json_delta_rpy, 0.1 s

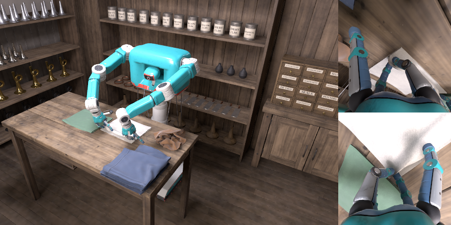R 505 -131 829, -33 0 -94, 94 -3 -33, 0, tips 0 -10 121, 76 0 122, 0 3 124, -76 0 122. L 509 121 833, -34 1 -94, 94 -2 -34, 0, tips 0 2 124, 85 0 118, 0 -12 125, -75 0 121. Base. Camera 1506 957 1774, -75 -43 -50, -51 86 3

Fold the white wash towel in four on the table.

{"right": {"grip": 0.01, "thumb": {"thumb_x": 0.0, "thumb_y": -16.1, "thumb_z": 7.0}, "index": {"index_x": 6.1, "index_y": 0.0, "index_z": -4.1}, "middle": {"middle_x": 0.0, "middle_y": 25.0, "middle_z": 11.0}, "ring": {"ring_x": -2.1, "ring_y": 0.0, "ring_z": -1.0}}, "left": {"position": {"x": -0.1, "y": 0.0, "z": 1.3}, "thumb": {"thumb_x": 0.0, "thumb_y": 22.0, "thumb_z": 8.0}, "index": {"index_x": 5.0, "index_y": 0.0, "index_z": -4.0}, "middle": {"middle_x": 0.0, "middle_y": -23.0, "middle_z": 11.0}, "ring": {"ring_x": -8.2, "ring_y": 0.0, "ring_z": -5.1}}}
